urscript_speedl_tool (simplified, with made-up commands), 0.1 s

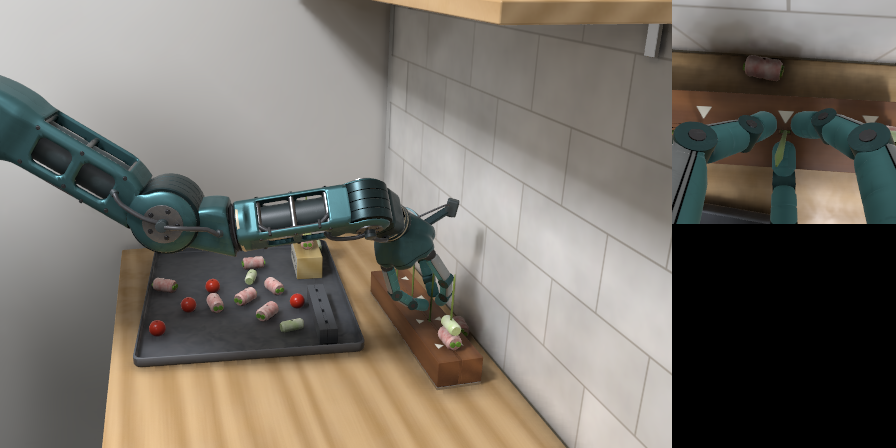R 156 497 1018, 44 88 17, -16 26 -95, 15, tips 0 -15 152, 13 8 152, -14 8 152. Base. Camera 587, 0 35 94, 100 -1 0

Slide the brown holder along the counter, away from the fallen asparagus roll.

speedl(in_tool([0.000, 0.000, 0.000, 0.00, 0.00, 0.00]), a=5)
rq_move(233)
set_thumb([0.000, -0.053, 0.017])
set_index([0.079, 0.041, 0.027])
set_middle([-0.073, 0.037, 0.028])
set_base([0.000, 0.000, 0.00])
